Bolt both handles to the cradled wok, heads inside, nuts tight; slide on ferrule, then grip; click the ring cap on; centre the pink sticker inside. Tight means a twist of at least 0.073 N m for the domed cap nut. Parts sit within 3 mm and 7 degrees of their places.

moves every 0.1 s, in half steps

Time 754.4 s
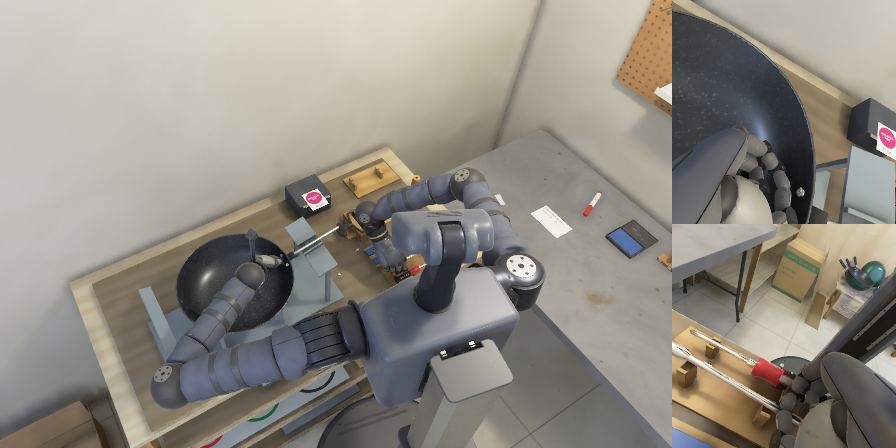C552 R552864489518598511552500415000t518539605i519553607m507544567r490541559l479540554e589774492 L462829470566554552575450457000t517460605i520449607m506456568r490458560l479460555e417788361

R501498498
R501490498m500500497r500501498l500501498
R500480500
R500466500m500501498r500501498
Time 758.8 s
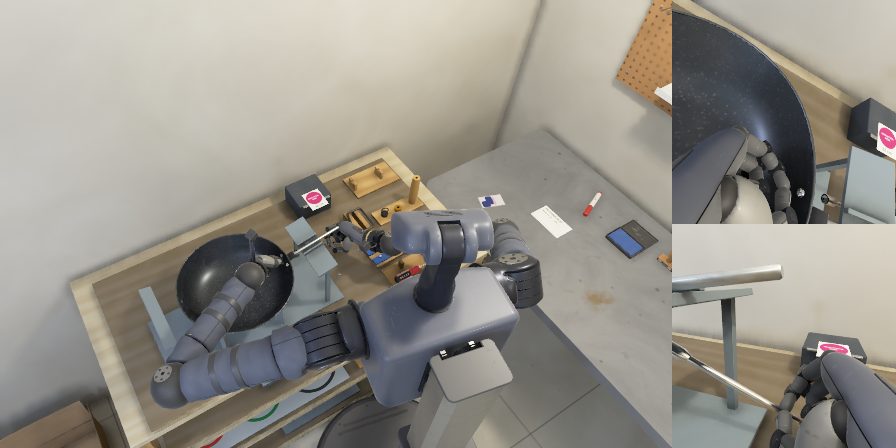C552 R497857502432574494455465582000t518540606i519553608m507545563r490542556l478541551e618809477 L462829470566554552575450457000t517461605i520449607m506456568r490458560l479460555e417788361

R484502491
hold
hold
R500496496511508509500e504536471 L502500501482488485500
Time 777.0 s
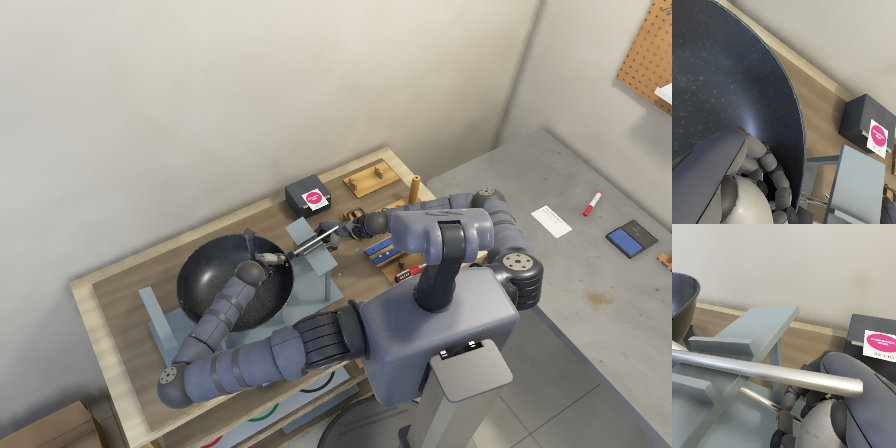C552 R489850493450578463438498578000t518540605i519554608m507545563r489543556l478542551e605788489 L465830474571546553570443457000t518461605i520450606m507455563r490457556l478458551e418794362

R501500498482488485500 L499502502519514515500
R499498502485490489500 L501500503518512513500
R500498504492496494500 L502500501512506508500i501504498
hold
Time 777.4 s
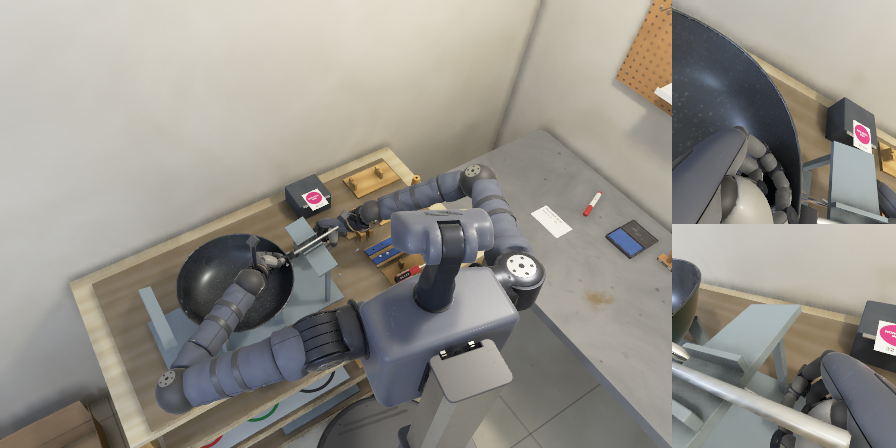C552 R489849493459578452433510574000t518540606i519554608m507545563r489543556l478542551e595771493 L464831474571546553571456445000t518461605i520450606m507455563r490457556l478458551e418793360

R503500499 L502500501
R500498500498500499500
hold
L502500501500500500500
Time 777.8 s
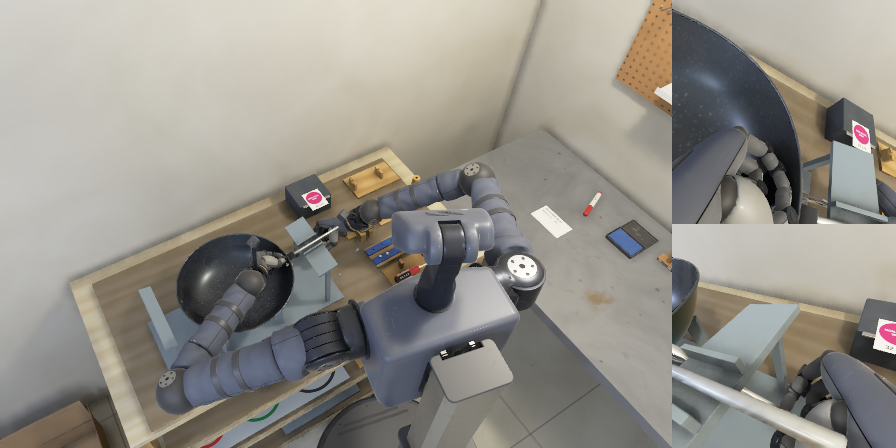C552 R489849493459578452433511573000t518540606i519554608m507545563r489543556l478542551e594770493 L465831474571546554571456444000t518461605i520450606m507455563r490457556l478458551e418793360

L502500501
R503500499
hold
hold
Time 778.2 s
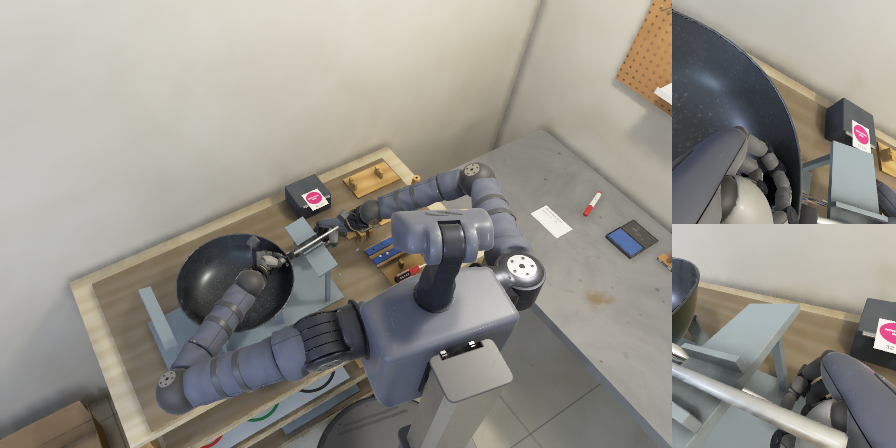C552 R489849493459578452433511573000t518540605i519554608m507545563r489543556l478542551e594770493 L465831474571546554571456444000t518461605i520450606m507455563r490457556l478458551e418793360

hold
hold
hold
hold
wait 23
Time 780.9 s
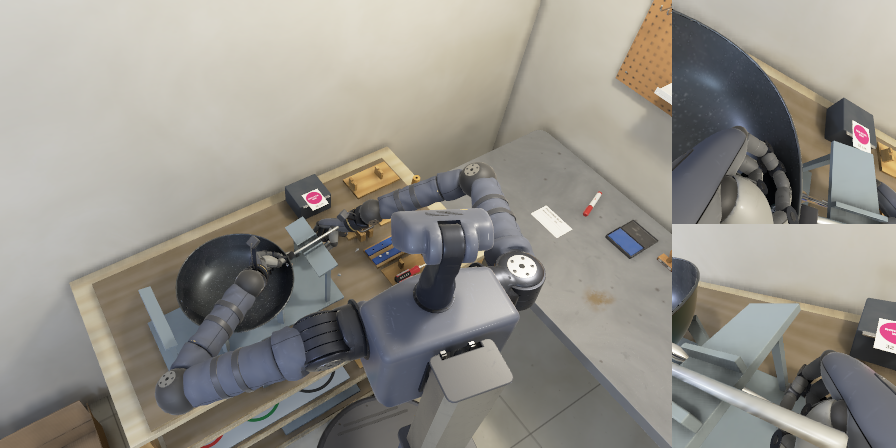C552 R489849493459578452433511573000t518540605i519554608m507545563r489543556l478542551e594770493 L465831474571546554571456444000t518461605i520450606m507455563r490457556l478458551e418793360

hold
Rt505526479i508471471
hold
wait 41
L500500500472482479500
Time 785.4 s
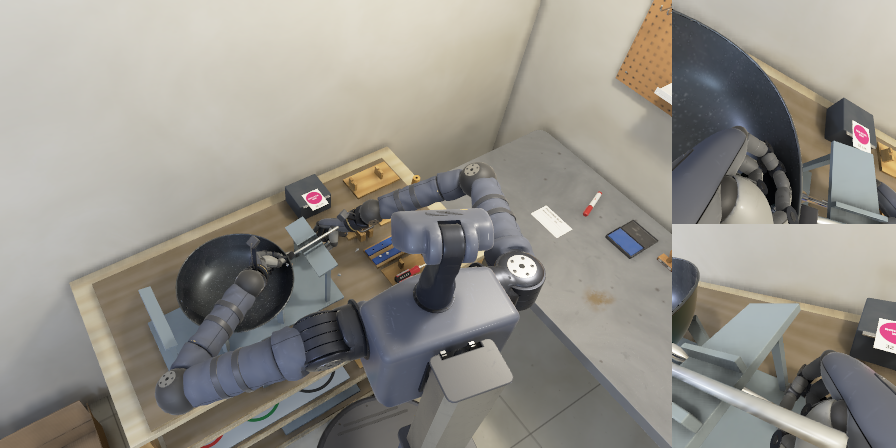C552 R489849493459578452433511573000t518540606i519554608m507545563r489543556l478542551e595770493 L465831474571546554571456444000t518461605i520450606m507455563r490457556l478458551e418793360

R500500500502500501500 L500500500449466462500t500499500i500499500m500500503r500502502l501501502
R501502498505502504500 L503498499456472467500t500504501i499493501m499500506r500501504l500501503
R502500496511506509500e538560493 L503498499473484481500t500506501i499490501m499502508r500502508l500501505
R502498496515510511500 L503498499483490488500i499492501m500501508r500501505l500501504
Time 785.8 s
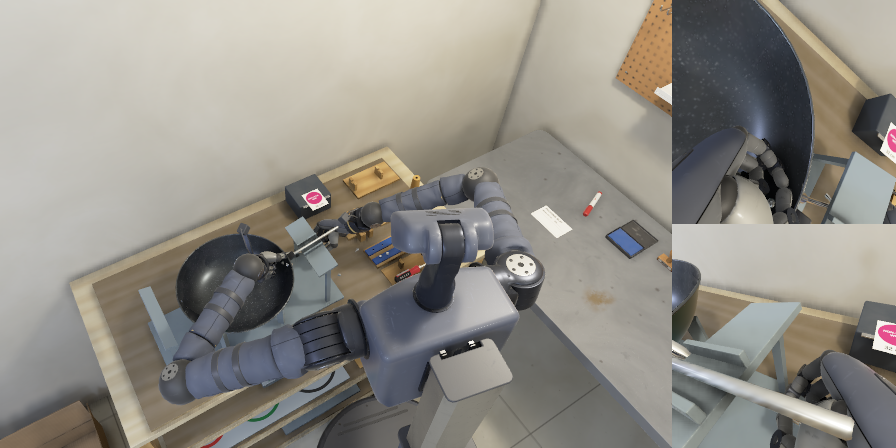C552 R489850493456578456434506575000t518540605i519554608m507545563r489543556l478542551e599777492 L465830474571546554566429475000t518463605i519444607m506456569r490459560l478459554e419795366

R500496500517512512500 L503500499487492490500t500505501i499496501r500500502
R501498503516512514500 L500500500487490490500t500502500r500500502l500500502
R502500501516510514500 L498500499485490489500
R500500500517510512500 L500500500485490489500t500499500i499499500r500500502l500500502
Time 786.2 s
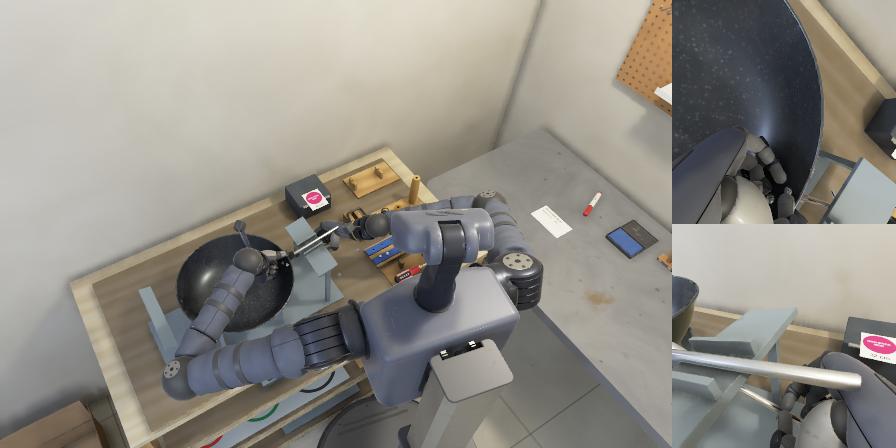C552 R489849493446578469441491580000t518540606i519554608m507545563r489543556l478542551e607794487 L465830473570546554561422487004t518467606i518440608m507457574r490459564l478460558e419797369

R500500500517510512500 L500500500485492489500r500500502
R501500498516510514500e517558468 L501500498485492489500
R501500498516512514500 L501498498485490489500l501501501
R501500498521516516500 L502498501481486485500
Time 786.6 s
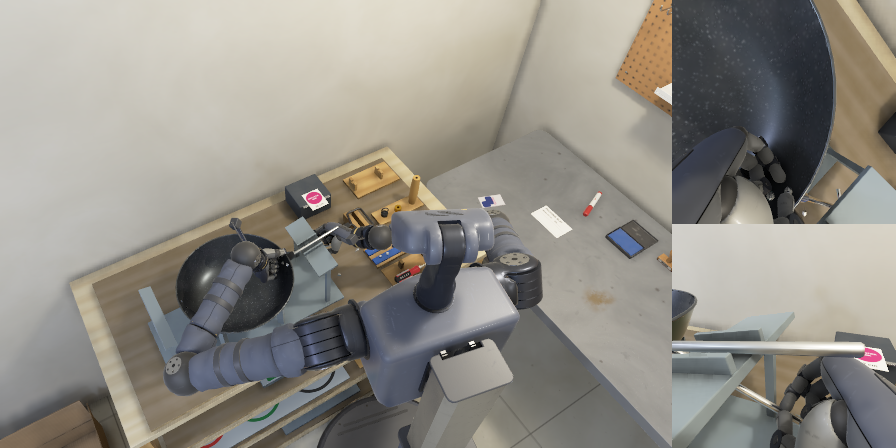C552 R489849494437575483449476583000t518540606i519554608m507545563r489543556l478542551e611806480 L465830473571546554554416501004t518467606i518439608m507457574r490459566l478460559e419798372

R501500498530520522500 L502498501472482479500
R501500498534522526500 L500500500467480476500
R501500498536524527500e495602388 L501500498467478476500
R501500498536524527500 L501498498469478475500
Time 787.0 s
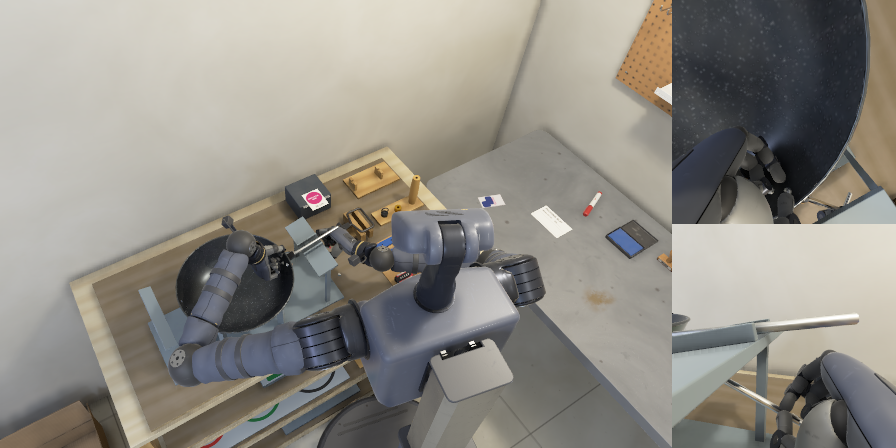C552 R488848495424564510469449580000t518540606i519554608m507545563r489543556l478542551e613827461 L465830473570546554537411527004t518466606i518439608m507457574r490459566l479461560e420800378

R501502498532522526500e476572388 L500498500470480478500
R502504496530522522500e474546420 L500498500472482479500
R501504498530520522500e473522462 L502500501472482479500
R500502500531520523500e472506494 L501500503472482479500
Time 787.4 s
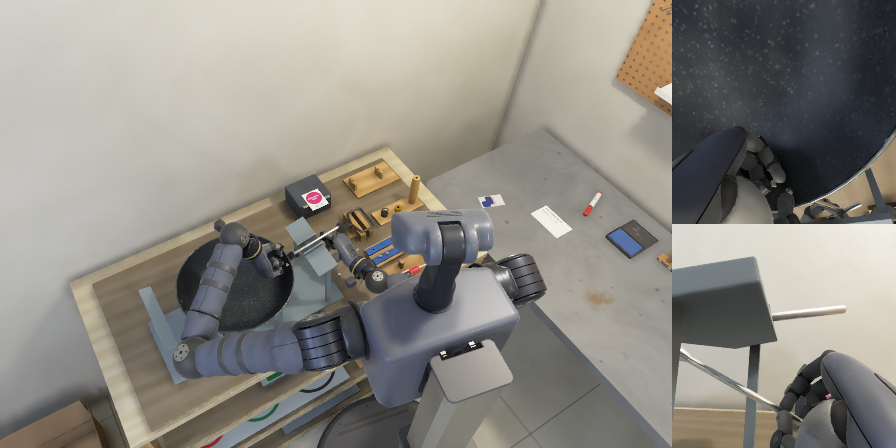C552 R489848495418545536492429570000t518540605i519554608m507545563r489543556l478542551e608838444 L465830473570546555516415550004t518466606i518439608m507457574r490459566l479461560e422802383

R498500499530518522500 L501500503474484480500
R499498497518510515500 L504500502485490489500
R499498497 L504500502
R499496497502500501500 L504500502500500500500
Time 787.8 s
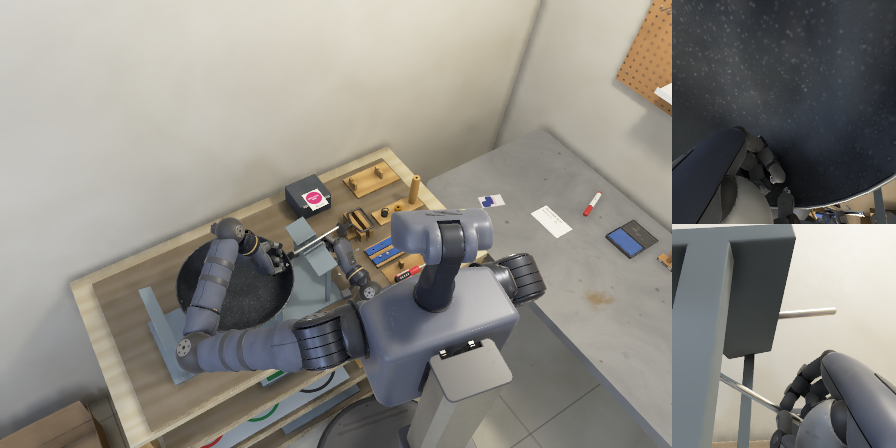C552 R488848496418530548505420559000t518540606i519554608m507545563r489543556l478542551e603838444 L465830474570546555505421561004t518466606i518439608m507457574r490459566l479461560e423803386

hold
L502502501
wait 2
L502500501
hold
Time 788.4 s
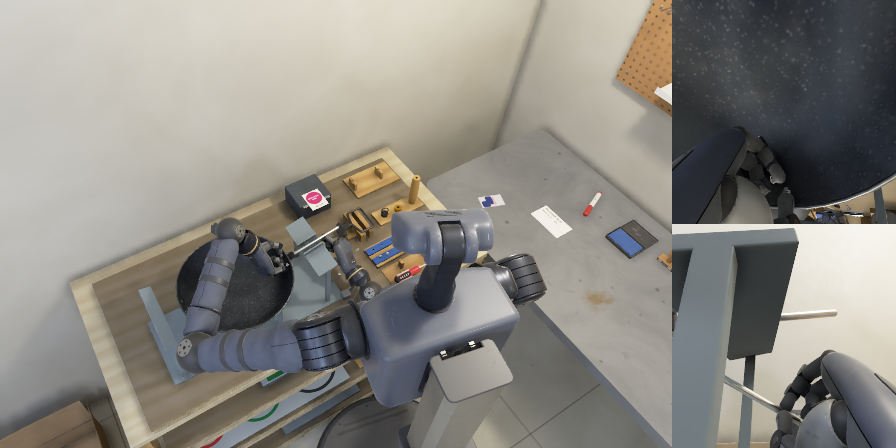C552 R488848495418530548505419559000t518540606i519554608m507545563r489543556l478542551e603838444 L465830474570546554505421561003t518466606i518439607m507457574r490459566l479461560e423803386

Li500500501
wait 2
Lt500497500i500503500
Lt500496500i501505500
hold
Lt500502500i501505500
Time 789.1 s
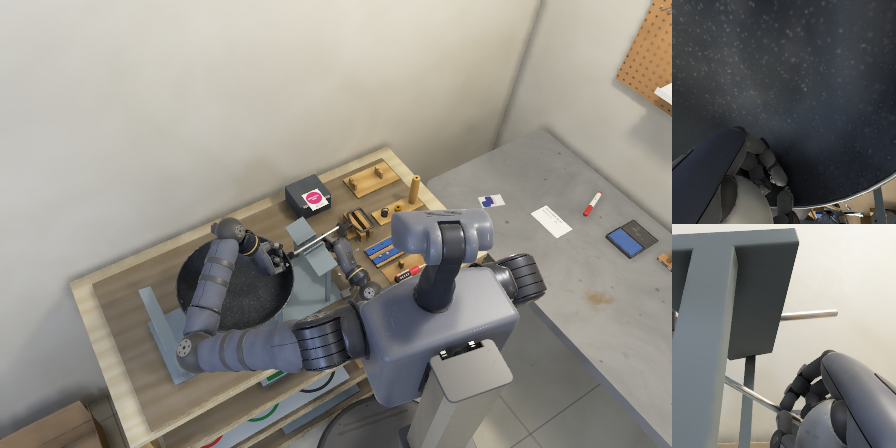C552 R488848495418530548505419559000t518540606i519554608m507545563r489543556l478542551e603838444 L465830474570546555505421561000t518464606i519444608m507457574r490459566l479461560e423803386

Li500505500
Lt500501500i499500500
Lt500498499i500501499m500500499r500500499l500500499
Lt500496498i500502498m500500497r500500497l500500498
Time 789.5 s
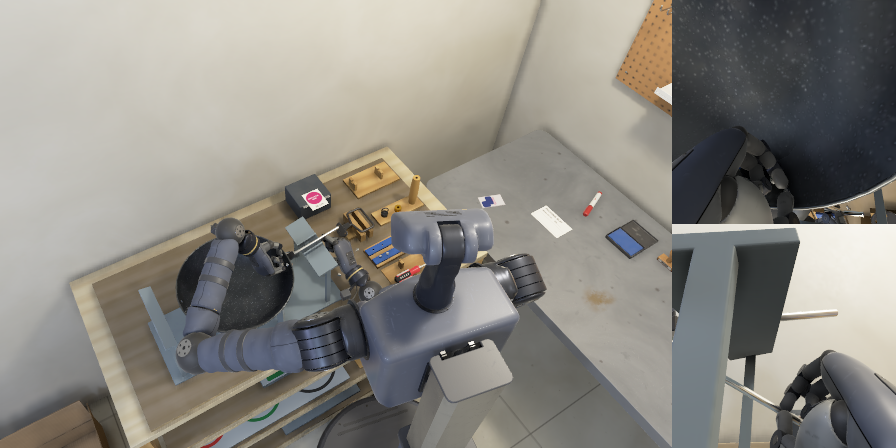C552 R488848495418530548505419559000t518540606i519554608m507545563r489543556l478542551e603838444 L465830474570546554505421561000t518465606i519446608m507457574r490459566l479461559e423803386

Rt505526480i508472470 Lt501495498i501504498l501500497
Lm500500497r500500497
R500500500498500499500 L502500501502500501500m500500497r500500497l501499497
R501500503488494492500 L502502501513508510500t500497499m500500497r500500497
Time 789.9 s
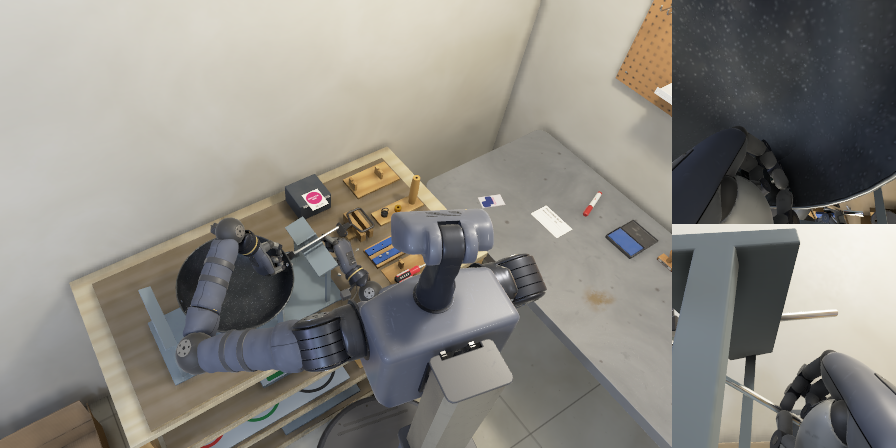C552 R488848495418530548505420559000t518540605i519554607m507545563r489543556l478542551e603838444 L465830474570546555505421561000t518463605i520448606m507456570r490460562l479461556e423803386

R501500503479486484500 L502502501526518520500t500497499m500500497l500499498
R501500503474482480500e525504487 L500504500532522526500r500499498
R501498503472482479500 L500504500534522526500
R502496501472480479500 L501504498534524526500e491486472
